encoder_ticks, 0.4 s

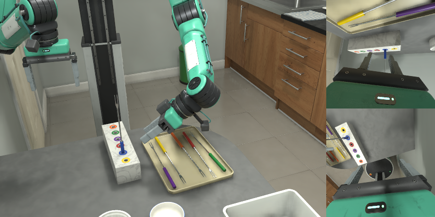R joints 25 12 -32 101 25 -115 37, 533 -120 258, 0 0 -100, 0 -100 0, 110. L joints 33 11 -22 47 73 -83 68, 625 121 110, -14 -76 -63, 95 -27 12, 50. Torso joints 916. Camera 1436 57 649, -86 12 -49, 16 99 -4
2331,2181,1684,3200,2329,736,2472,110,2420,2177,1795,2578,2876,1109,2825,50,916

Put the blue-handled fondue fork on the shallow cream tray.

2331,2181,1685,3200,2329,736,2472,110,2393,2147,1855,2547,2918,1162,2895,50,916
